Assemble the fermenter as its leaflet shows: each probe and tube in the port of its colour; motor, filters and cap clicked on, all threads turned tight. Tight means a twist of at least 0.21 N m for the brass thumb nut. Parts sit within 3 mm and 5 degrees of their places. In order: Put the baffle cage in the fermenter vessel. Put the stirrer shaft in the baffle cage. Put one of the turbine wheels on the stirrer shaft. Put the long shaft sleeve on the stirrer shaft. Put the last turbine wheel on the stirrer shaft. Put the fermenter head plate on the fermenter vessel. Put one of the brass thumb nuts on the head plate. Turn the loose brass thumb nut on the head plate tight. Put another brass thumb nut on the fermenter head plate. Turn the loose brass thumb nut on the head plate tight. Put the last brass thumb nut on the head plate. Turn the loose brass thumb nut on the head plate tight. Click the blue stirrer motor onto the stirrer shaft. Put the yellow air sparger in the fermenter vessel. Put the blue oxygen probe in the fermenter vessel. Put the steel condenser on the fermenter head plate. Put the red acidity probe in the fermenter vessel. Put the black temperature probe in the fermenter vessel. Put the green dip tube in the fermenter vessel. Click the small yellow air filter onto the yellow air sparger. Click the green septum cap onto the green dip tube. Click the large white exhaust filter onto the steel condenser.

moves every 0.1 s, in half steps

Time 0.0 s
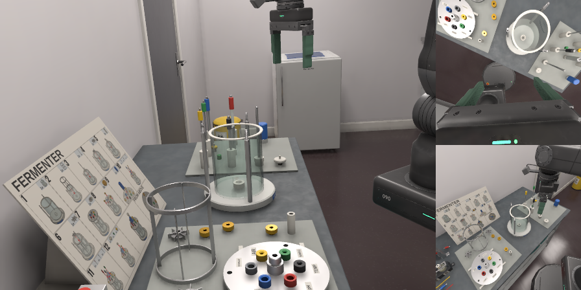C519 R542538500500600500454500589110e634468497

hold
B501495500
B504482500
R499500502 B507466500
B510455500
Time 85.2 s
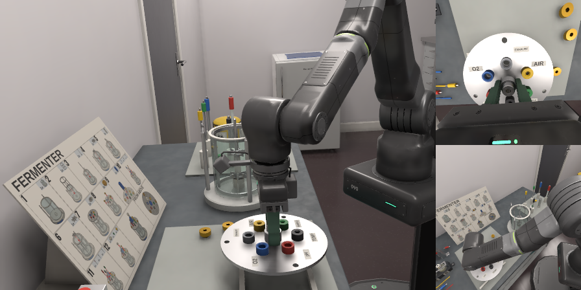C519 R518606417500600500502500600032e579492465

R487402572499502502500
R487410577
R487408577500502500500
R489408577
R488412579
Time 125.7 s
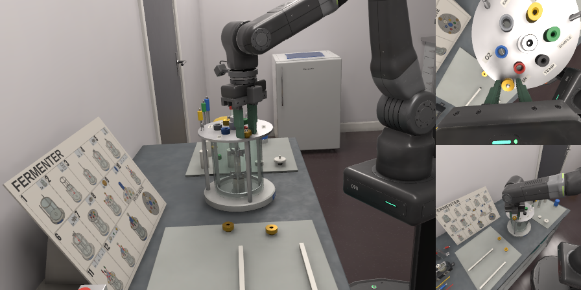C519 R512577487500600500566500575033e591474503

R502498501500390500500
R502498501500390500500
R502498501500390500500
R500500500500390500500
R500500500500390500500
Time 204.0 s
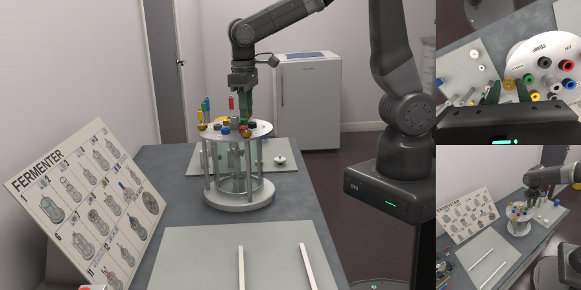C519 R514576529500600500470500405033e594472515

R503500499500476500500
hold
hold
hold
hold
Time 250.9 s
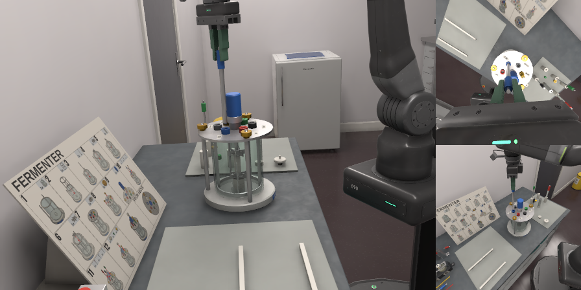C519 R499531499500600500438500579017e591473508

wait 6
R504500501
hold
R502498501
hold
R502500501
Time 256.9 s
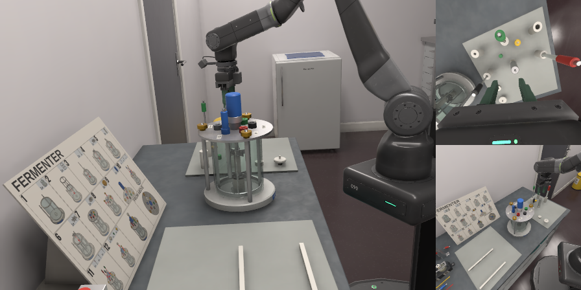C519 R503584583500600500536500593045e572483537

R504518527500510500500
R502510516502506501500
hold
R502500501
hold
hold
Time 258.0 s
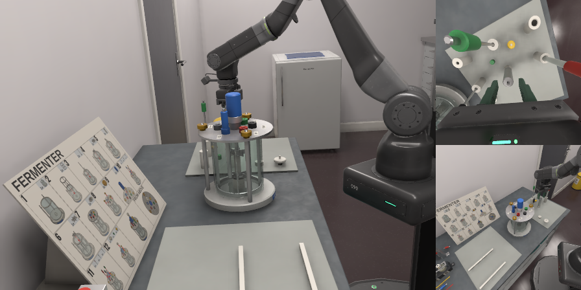C519 R503600588501600500541500591045e565488542

R503542497499502502500
R503524499
R503514499500500500500
R503506499
hold
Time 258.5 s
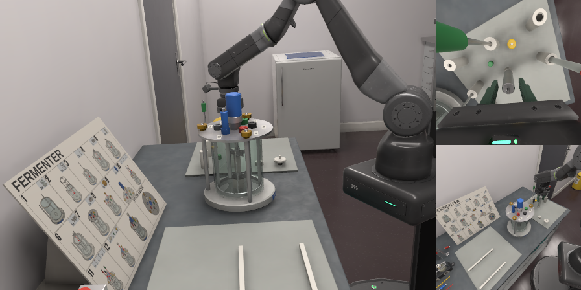C519 R504606588500600500541500591045e563491543

R503498499500500500473
hold
hold
hold
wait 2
R500500500500500500492
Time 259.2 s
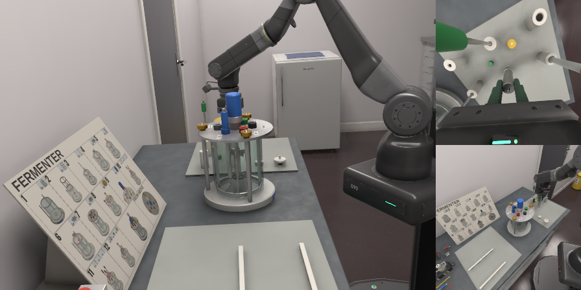C519 R504606588500600500541500591024e563491543

hold
hold
hold
R503482499
R501462498
R500430496
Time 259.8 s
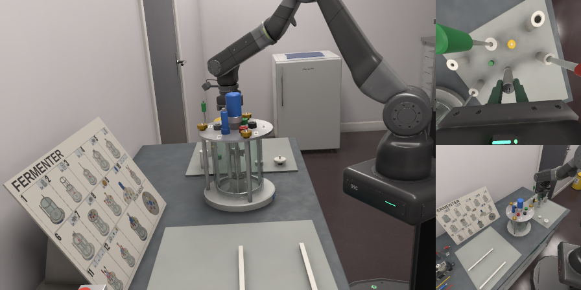C519 R503602588501600500541500591024e564489543

R495408490
R486404469500502500500
R475412449500504500500
R467420436500506500500
R466426429500506500500
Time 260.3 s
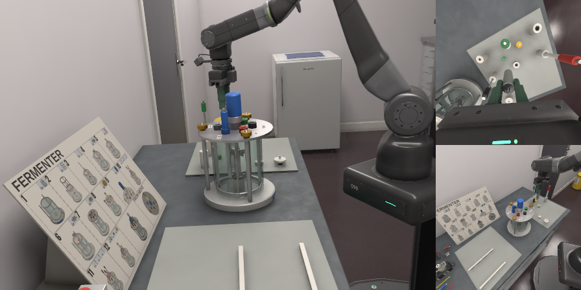C519 R498579578501600500544500590024e571483535

R470430424500506500500
R475434420499506502500
R484440414497506501500
R488446409498506499500
R494450405500506500500
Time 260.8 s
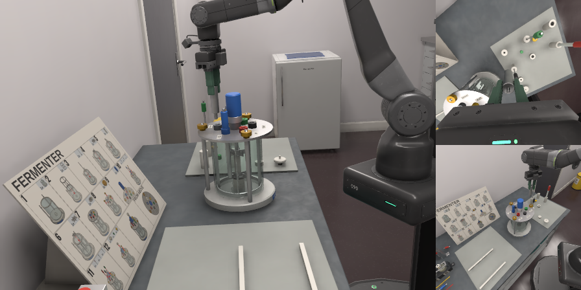C519 R491562556501600500549500587024e575480525

R497452402500504500500
R502454402500504500500
R504458403500506500500
R507462400498506499500
R509466399497506501500
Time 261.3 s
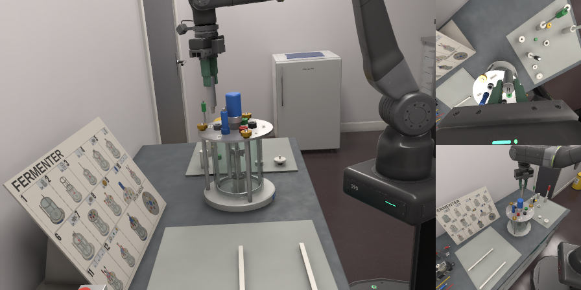C519 R491552532501600500553499585024e581477515

R513474406499506502500
R517480419500506500500
R516496437
R512510458498502499500
R508516479
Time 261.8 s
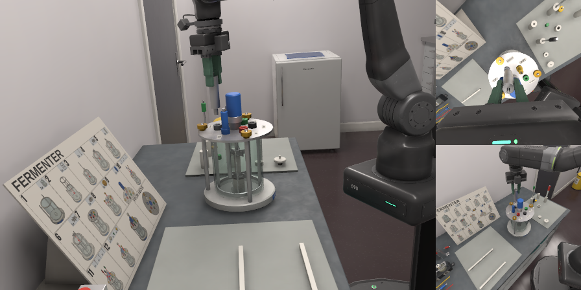C519 R494549510501600500557500582024e585475510

R505514493
R503508499
hold
hold
hold
R504506501
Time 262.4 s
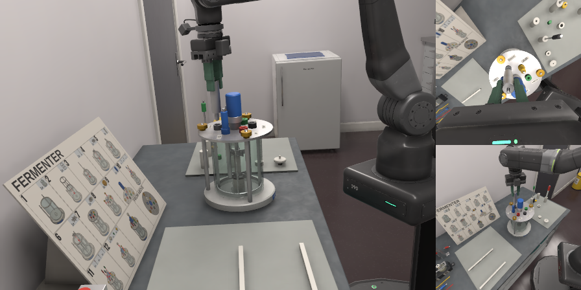C519 R494551509501600499557500582024e585475509

R504512501502500501500
R503516499
R503514499
R504516500
R504518501
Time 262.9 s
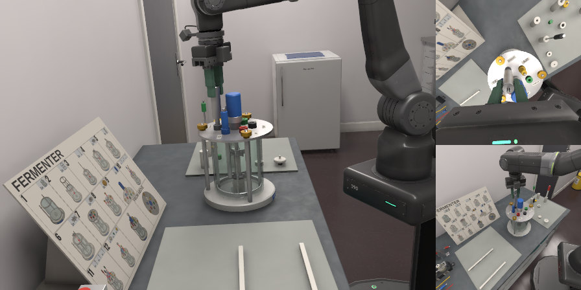C519 R494555509501600500557500582024e584476509

R503520499
R503518499
R503510499
hold
hold
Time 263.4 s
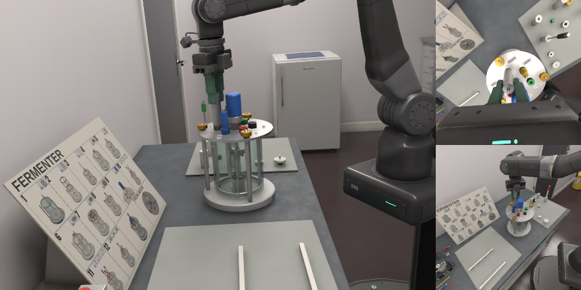C519 R494559509501600500557500582024e583476509

R502500501500500500510
hold
hold
hold
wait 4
R504478500
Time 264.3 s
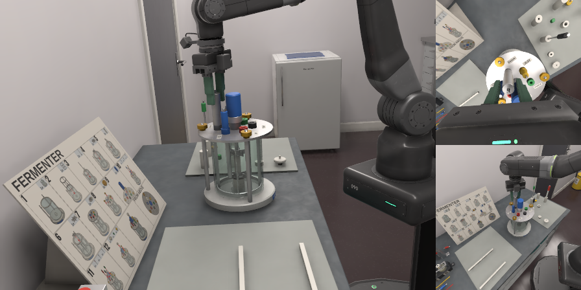C519 R494559509501600500557499582034e583476509

R504456501
R503432503
R503422510500500500504
R506438534
R508466563500502500500
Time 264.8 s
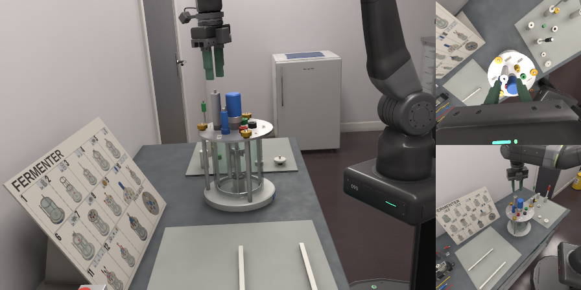C519 R495543514501600500557500582038e586475511

R511492588500504500500
R511510603500504500500
R514518608500504500500
R514520608
R513522606502504501500
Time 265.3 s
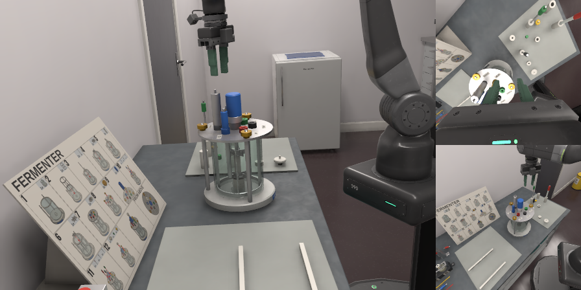C519 R498547542501600499560500580038e586474518

R513526606
R513528606502504501500
R511528605
R511528603500504500500
R513528604
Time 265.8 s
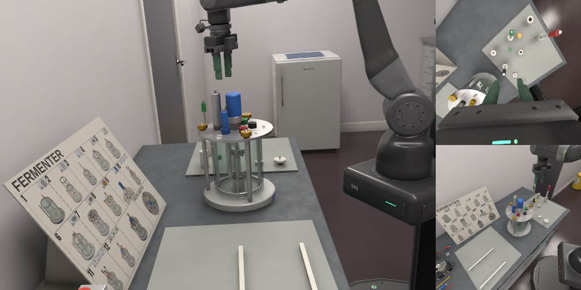C519 R500555571500600499563500578038e582477528

R513530604502504501500
R513530604502504501500
R511528603502504501500
R512528601
R512528595502502501500
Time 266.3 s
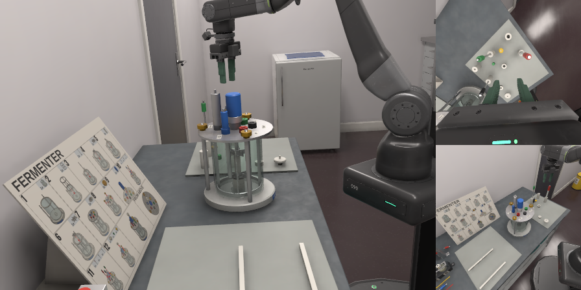C519 R503563599500600500565500576038e575483541

R512524586500504500500
R509520570
R507516554502502501500
R506510534
R503504520
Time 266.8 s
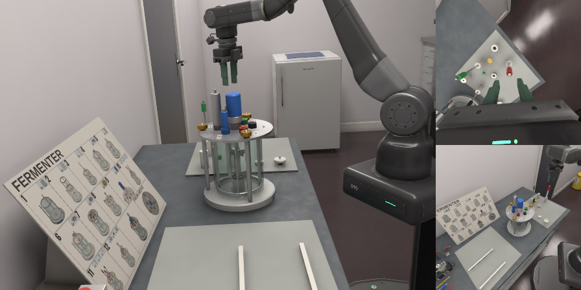C519 R505568615500600500566500575038e570488551

hold
R502500501
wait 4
R501498496
hold
hold
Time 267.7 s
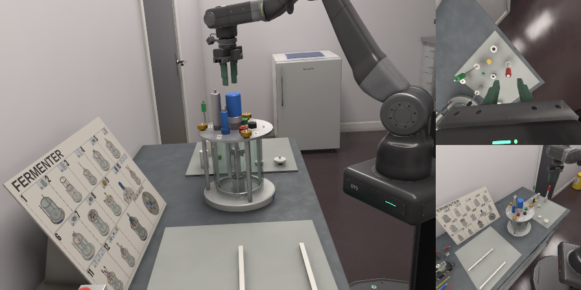C519 R505568615500600500566500575038e570489552

hold
R501514498
R501534498
R501556498
R503566499
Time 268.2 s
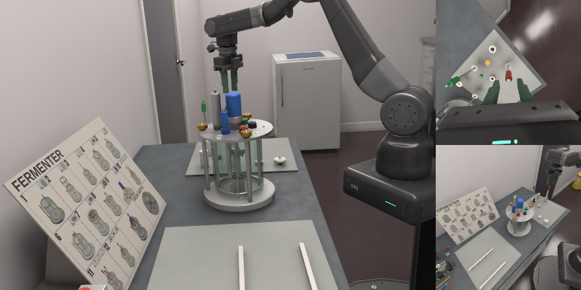C519 R505577615500600500566500575038e569490553

R503560499
R503544499
R501526498500500500500
R501514498
hold
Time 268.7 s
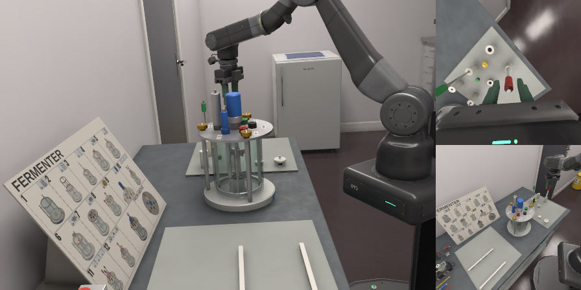C519 R505586615500600500566500575038e566492554

hold
R503498499500500500474
hold
hold
hold
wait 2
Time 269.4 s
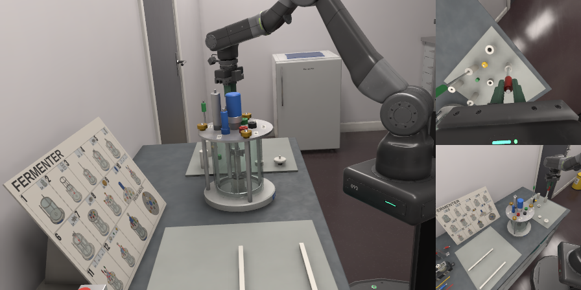C519 R505586615500600500566500575016e566492554

hold
R503498499500500500494
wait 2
R501480498
R501460498
R501430498
R503406497
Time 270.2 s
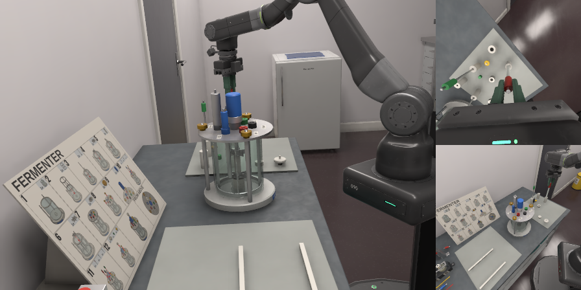C519 R505575615500600500566500575016e568491553

R503394493
R505396482
R510412457
R516430427
R519446407
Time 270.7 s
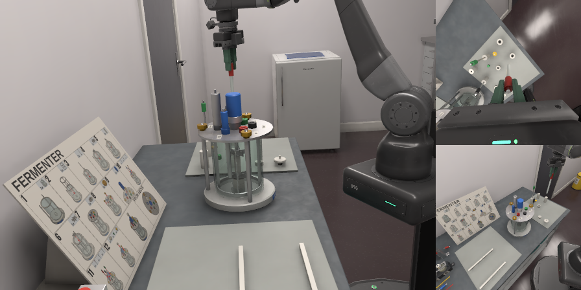C519 R507552603500600500566500575016e576483545

R521454403500502500500
R521456403
R521456403
R521458401
R522460399
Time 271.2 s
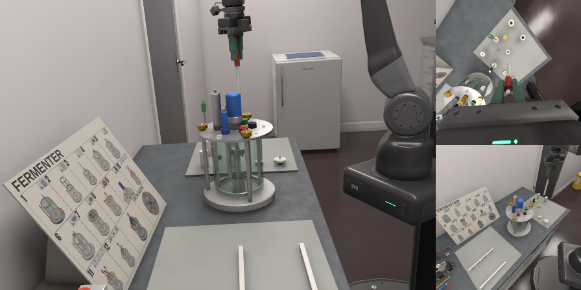C519 R512542580500600500567500574016e590474530

R520462398
R520464398
R518466398
R518468398
R516470397
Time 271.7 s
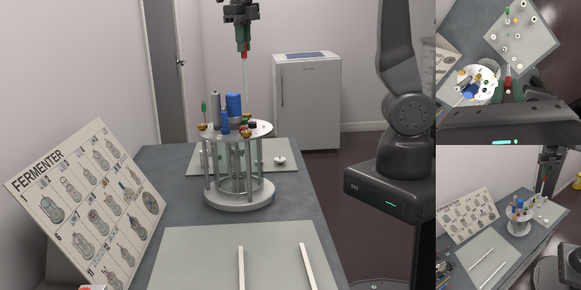C519 R517532550500600500567499574016e603470520

R515470396
R513474394
R513480394498502499500
R512486393
R507492393
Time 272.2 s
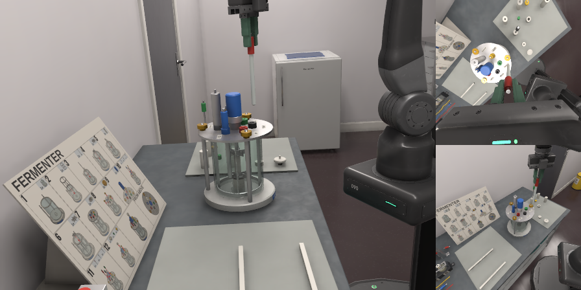C519 R519527524500600500568499574016e611469516

R494494395
R481494400
R465496418
R458500437
R466514461
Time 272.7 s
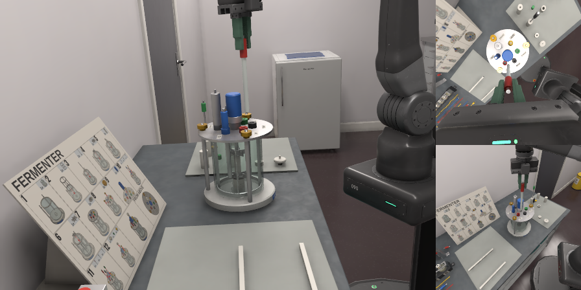C519 R512526499501600500567499574016e605470511

R480528479
R494528493
R500518500
R502508501
hold
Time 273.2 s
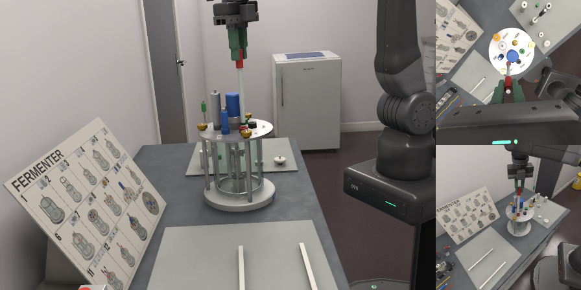C519 R510532498501600500567500574016e602470510

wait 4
R503500503
hold
hold
hold
R502506501
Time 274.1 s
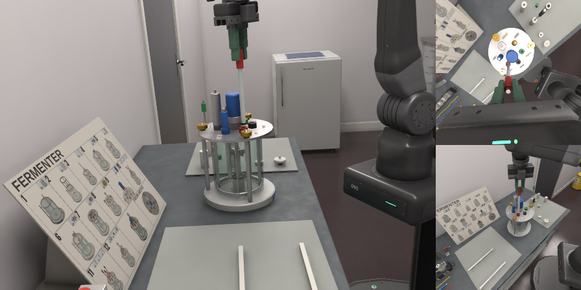C519 R511532498501600500567500574016e602470510

R502514501
R502518501499500502500
R502520501
R502532501
R500546500
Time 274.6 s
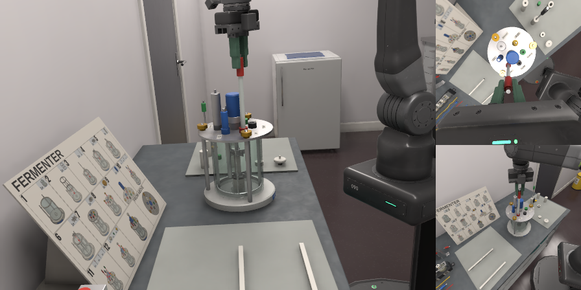C519 R511538498500600499567501574016e602470510

R503566499
R503582499
R502588501
R502586501
R502572501
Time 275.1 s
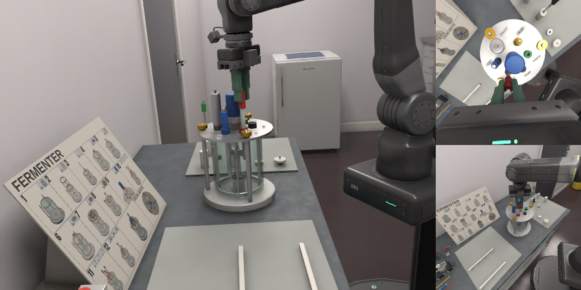C519 R510559498500600499567500574016e598471509

R502558501
R502540501
R503526499
hold
R502502501
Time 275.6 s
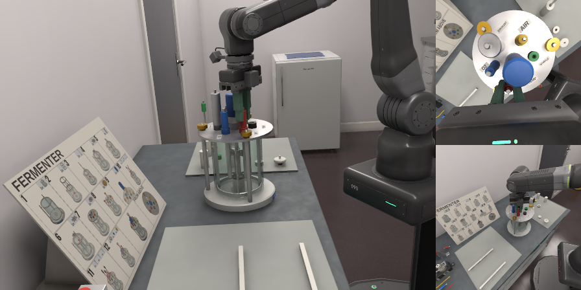C519 R511569498500600500567500574016e594472508

hold
hold
R502500501500500500510
hold
hold
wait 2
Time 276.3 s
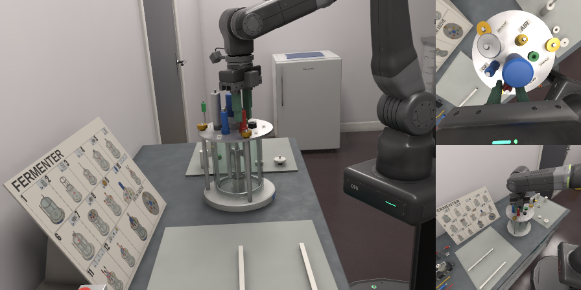C519 R511570498500600499567500574026e594472508

hold
R502482501
R502460501
R503432499
R502414501500500500510
R502410507
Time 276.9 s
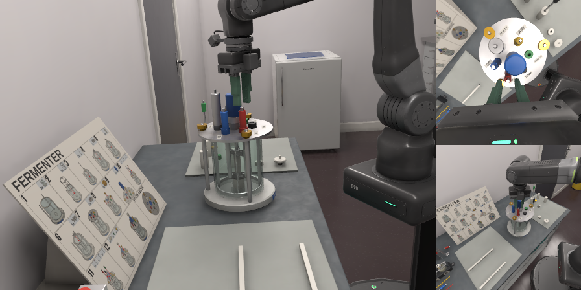C519 R510557498500600499567501574026e599471509

R500424517500498500500
R496452543500492500500
R492480570500486500500
R489498590500480500500
R488508598502478501500
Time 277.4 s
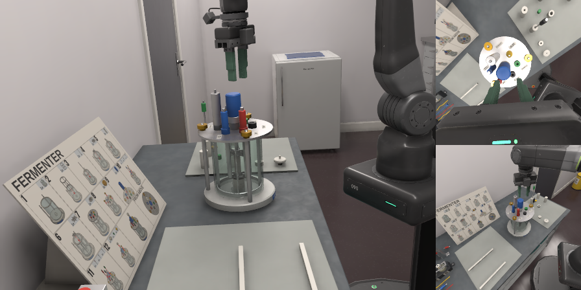C519 R509546512500600499560501580036e600471512

R488524598502478501500
R489538594503478499500
R489548590501478498500
R488554586500478500500
R489556584502478501500
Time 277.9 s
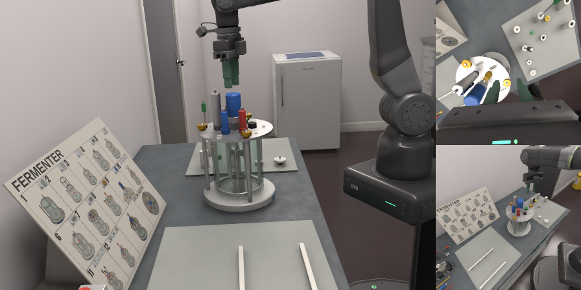C519 R506555535501600499544501590036e592473518

R490556582502480501500
R489552573502482501500
R490546565502482501500
R493536551502486501500
R497528540500490500500
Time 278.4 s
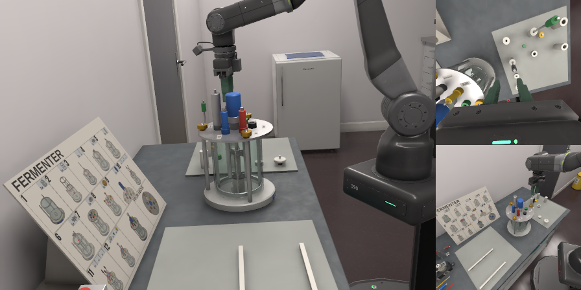C519 R502570556501600500526500597036e582477524

R499518525501492503500
R501512515
R500504504500498500500
hold
hold
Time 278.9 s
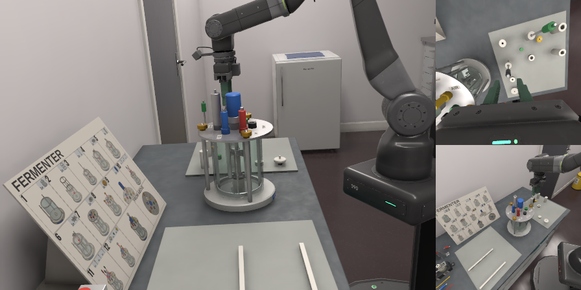C519 R502573560500600500522500598036e579478526

hold
hold
R503498499
hold
R503498497
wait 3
R503512499
R503532499
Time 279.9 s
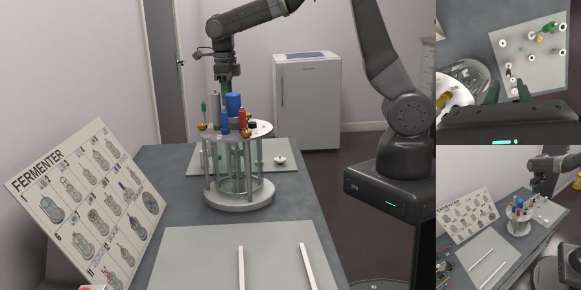C519 R502574560500600500522500598036e579478526

R503554499
R503566499
R503556499
R503540499
R503524499
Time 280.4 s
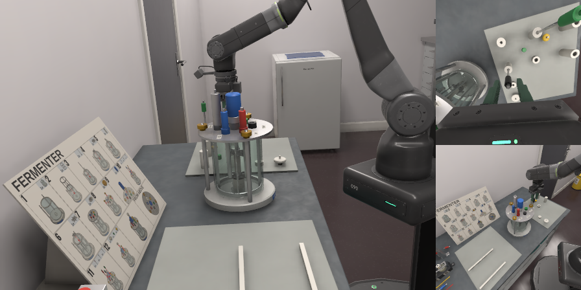C519 R502587560500600500522500598036e573481528

R503514499
hold
hold
R503498499502500501464
hold
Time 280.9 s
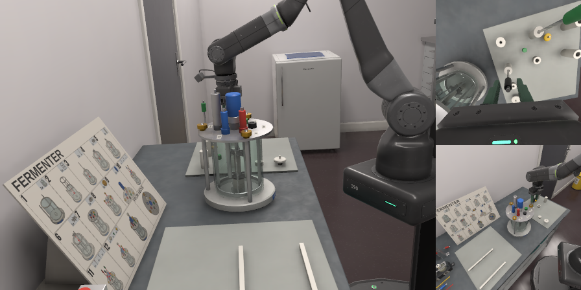C519 R502590560500600500522500598036e572481528

hold
hold
hold
hold
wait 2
R503482499
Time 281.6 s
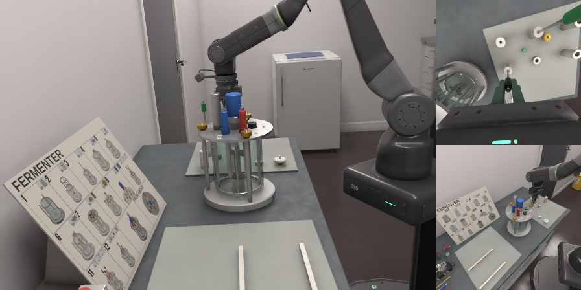C519 R502590560500600500522500598014e572481528

R503462499
R503434499
R501410496
R502398494
R504396491500498500500
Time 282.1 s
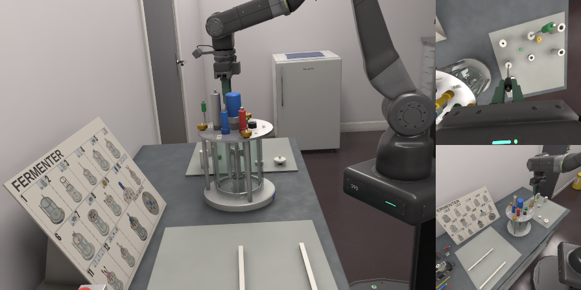C519 R502569560500600500522500598014e580477526

R506402472500492500500
R510410452500486500500
R511414440500484500500
R513418434498482499500
R512424430498482499500
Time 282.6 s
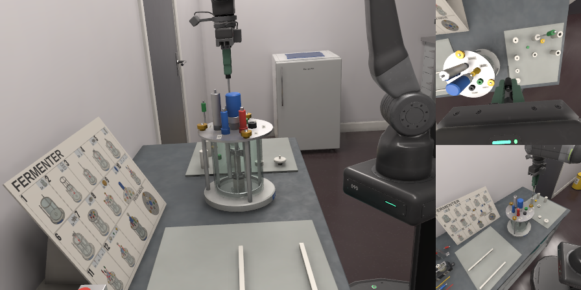C519 R504547548500600500510500600014e591473520

R516428425500480500500
R521438418500480500500
R525448413500478500500
R531464409500478500500
R538476408498480499500
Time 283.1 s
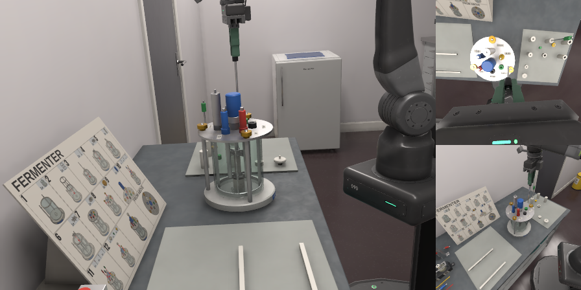C519 R510532523500600501489499599014e601470515

R540488415498482499500
R537496426500484500500
R527510446500488500500
R518522464498492499500
R508522484498496499500
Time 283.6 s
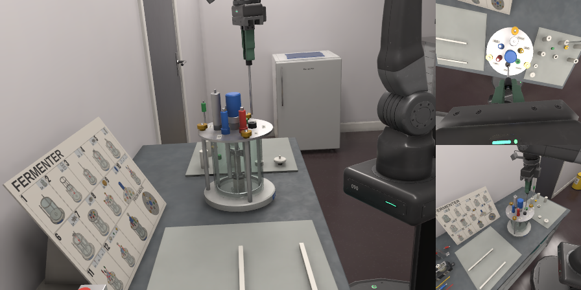C519 R517533508500600501478499597014e609469513

R504516495
R502508501
hold
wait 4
R500500500
hold
